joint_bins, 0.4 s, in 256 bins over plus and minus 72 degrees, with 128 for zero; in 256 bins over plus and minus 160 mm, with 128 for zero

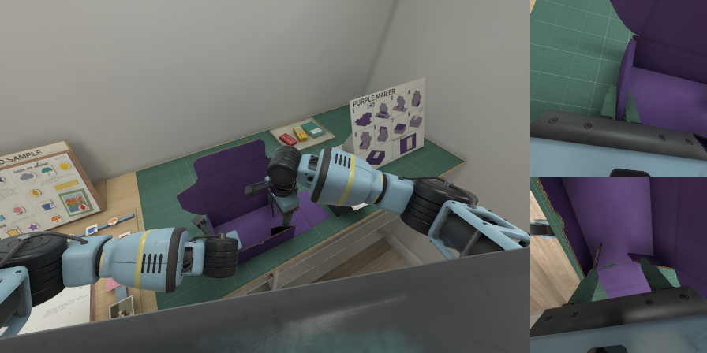R joints 67 27 -74 95 60 -91 -45, 446 -108 80, 3 2 -100, 95 31 4, 75. L joints 69 22 -102 109 21 -93 114, 401 89 32, 56 18 -81, 31 -95 0, 10. Torso joints 507. Base. Camera 103 -12 631, 67 -11 -74, -16 -99 0

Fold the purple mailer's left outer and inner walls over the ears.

132 131 136 132 134 118 144 175 126 128 127 125 126 131 128 18 128 128 128 128
